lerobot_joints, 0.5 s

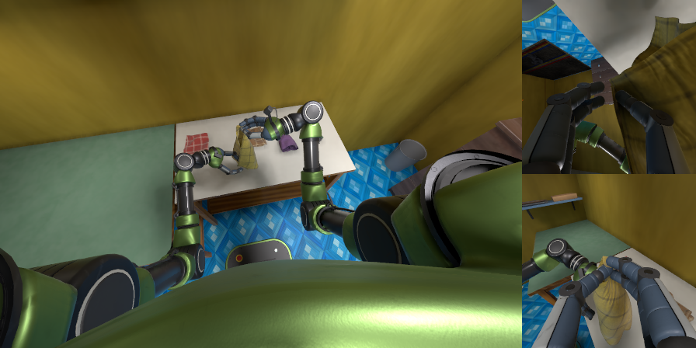R joints 5 13 113 89 -111 45, 543 -36 356, 46 84 -29, 87 -48 0, 0, tips 0 -3 146, 12 5 147, -12 8 148. L joints -1 3 99 65 -69 168, 500 11 158, -20 -79 -58, 90 -38 21, 15, tips 0 18 146, 12 -15 147, -12 -13 147. Torso joints 647. Base. Head -11 63. Camera 96 -12 853, 44 -9 -89, -19 -98 0
{"right_j1.pos": 4.9, "right_j2.pos": 13.0, "right_j3.pos": 112.9, "right_j4.pos": 89.2, "right_j5.pos": -111.4, "right_j6.pos": 45.0, "right_grip.pos": 0, "right_thumb_x.pos": 0.0, "right_thumb_y.pos": -3.0, "right_thumb_z.pos": 146.2, "right_index_x.pos": 11.5, "right_index_y.pos": 4.7, "right_index_z.pos": 147.3, "right_middle_x.pos": -11.5, "right_middle_y.pos": 7.6, "right_middle_z.pos": 148.3, "left_j1.pos": -0.9, "left_j2.pos": 2.9, "left_j3.pos": 99.4, "left_j4.pos": 64.9, "left_j5.pos": -68.7, "left_j6.pos": 167.6, "left_grip.pos": 12, "left_thumb_x.pos": 0.0, "left_thumb_y.pos": 17.9, "left_thumb_z.pos": 145.9, "left_index_x.pos": 11.5, "left_index_y.pos": -14.9, "left_index_z.pos": 146.8, "left_middle_x.pos": -11.5, "left_middle_y.pos": -13.0, "left_middle_z.pos": 147.0, "t1.pos": 647.4, "forward.pos": 0.0, "left.pos": 0.0, "turn_left.pos": 0.0, "pan.pos": -11.0, "tilt.pos": 62.9}

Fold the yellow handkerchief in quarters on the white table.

{"right_j1.pos": 4.9, "right_j2.pos": 13.0, "right_j3.pos": 112.9, "right_j4.pos": 89.2, "right_j5.pos": -111.4, "right_j6.pos": 45.0, "right_grip.pos": 0, "right_thumb_x.pos": 0.0, "right_thumb_y.pos": 10.3, "right_thumb_z.pos": 139.3, "right_index_x.pos": 11.5, "right_index_y.pos": -5.3, "right_index_z.pos": 142.1, "right_middle_x.pos": -11.5, "right_middle_y.pos": -5.2, "right_middle_z.pos": 142.7, "left_j1.pos": -1.2, "left_j2.pos": 3.8, "left_j3.pos": 98.7, "left_j4.pos": 64.8, "left_j5.pos": -68.5, "left_j6.pos": 167.8, "left_grip.pos": 0, "left_thumb_x.pos": 0.0, "left_thumb_y.pos": 6.6, "left_thumb_z.pos": 145.9, "left_index_x.pos": 11.5, "left_index_y.pos": -4.4, "left_index_z.pos": 146.9, "left_middle_x.pos": -11.5, "left_middle_y.pos": -3.5, "left_middle_z.pos": 147.1, "t1.pos": 647.4, "forward.pos": 0.1, "left.pos": -0.1, "turn_left.pos": 0.0, "pan.pos": -11.1, "tilt.pos": 62.9}
